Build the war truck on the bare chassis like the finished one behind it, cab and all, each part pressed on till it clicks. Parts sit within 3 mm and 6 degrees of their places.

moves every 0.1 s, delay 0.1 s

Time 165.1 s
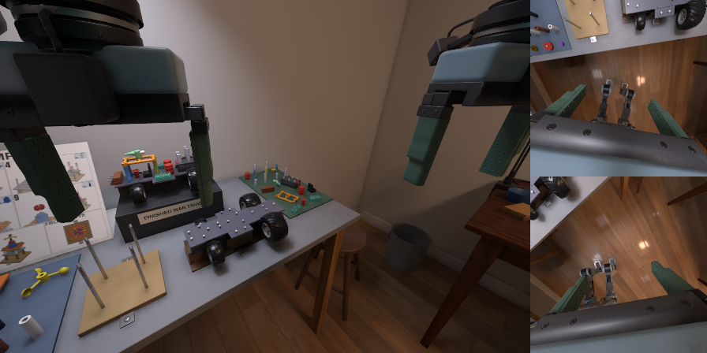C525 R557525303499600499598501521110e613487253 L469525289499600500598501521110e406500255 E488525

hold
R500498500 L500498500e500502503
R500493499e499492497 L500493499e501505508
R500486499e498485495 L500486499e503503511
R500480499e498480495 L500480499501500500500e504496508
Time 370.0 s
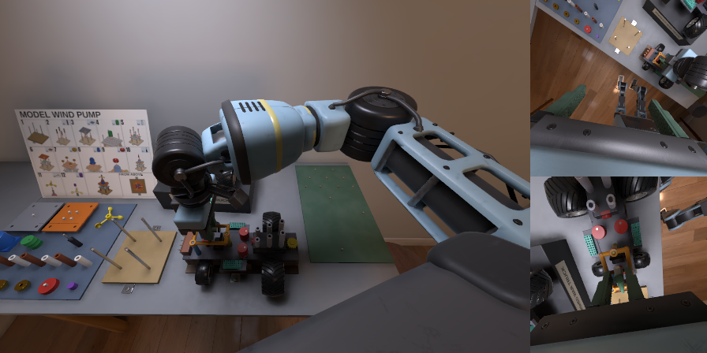C545 R467600303501600499501499400024e543540321 L424519270499600500594501535110e377502221 E480545

hold
R500498500
R500492500
R500485500
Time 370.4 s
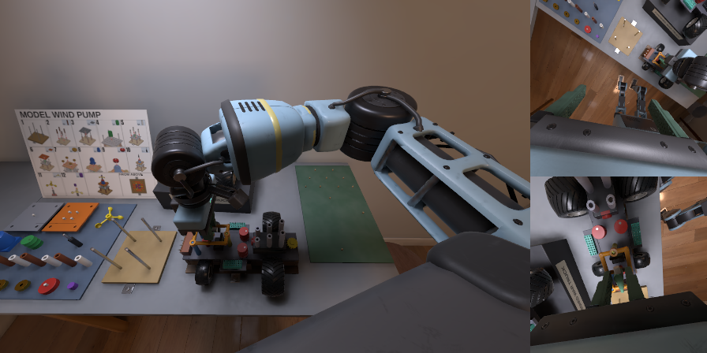C545 R467599303501600500501500400023e542539321 L424519270499600500594501535110e377502221 E480545

R502479500
R506476500499500500540
R516481500500500500540
R527487501500500500540
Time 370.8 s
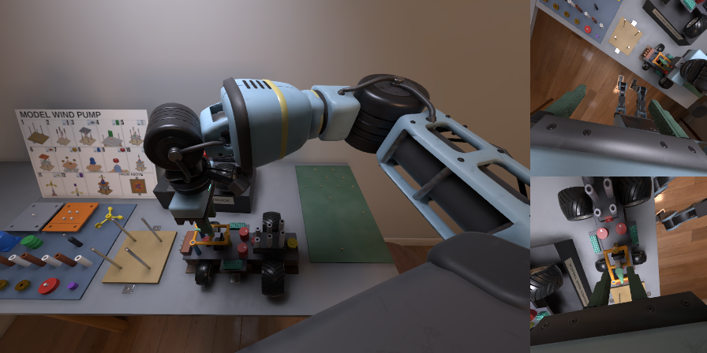C545 R469590303500600499501499400036e544535321 L424519270499600500594501535110e377502221 E480545

R539489502500500499537
R546488502e545492503
R550488501e549491500
R552489501e552494497
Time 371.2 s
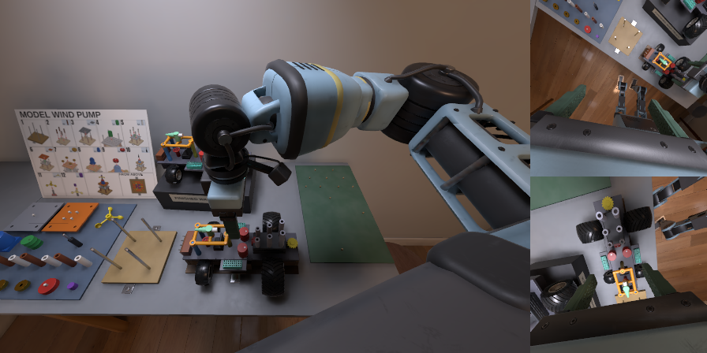C545 R486585304501600500501500400080e559532323 L424519270499600500594500535110e377502221 E480545

R553488502
R553488502
R552487502
R551489501
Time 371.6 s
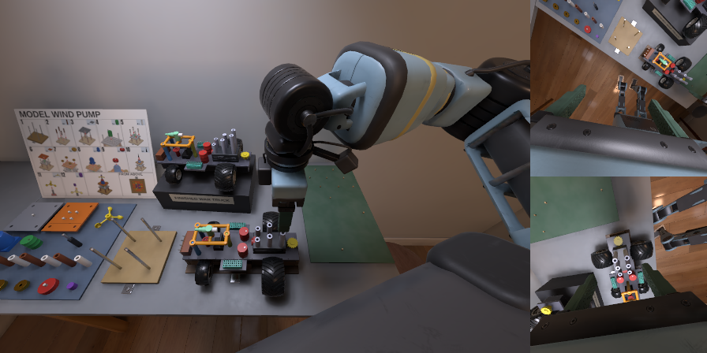C545 R510579305501600500501500400080e583530320 L424519270499600500594500535110e377502221 E480545

R545490501
R537491501e539500481
R526494502500500500500e526499485
R517496501e516501490
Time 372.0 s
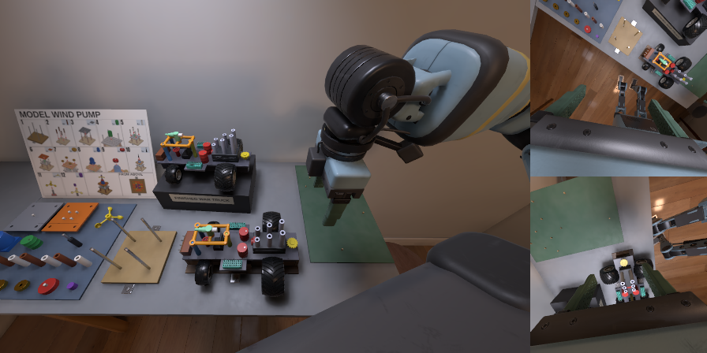C545 R528575306500600500501500400080e603531312 L424519270499600500594501535110e377502221 E480545

Re507501496
R502500500
R500500500
hold
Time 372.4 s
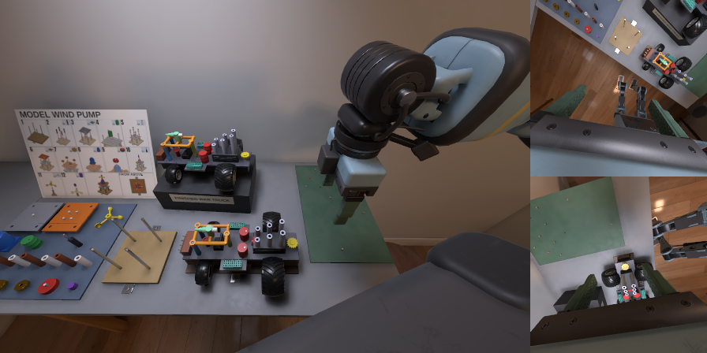C545 R531574306501600500501500400080e608531310 L424519270499600500594501535110e377502221 E480545

hold
hold
hold
hold
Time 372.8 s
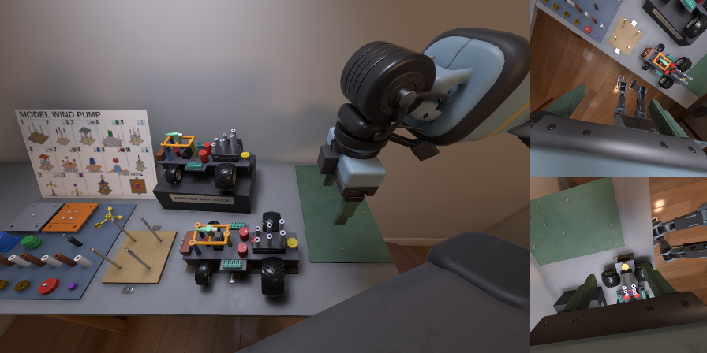C545 R531574307501600500501500400080e607531310 L424519270499600500594501535110e377502221 E480545

hold
hold
hold
hold
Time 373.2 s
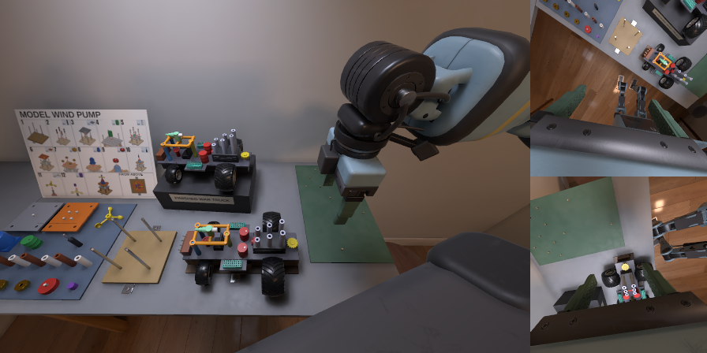C545 R531574307501600500501500400080e607531310 L424519270499600500594501535110e377502221 E480545

done
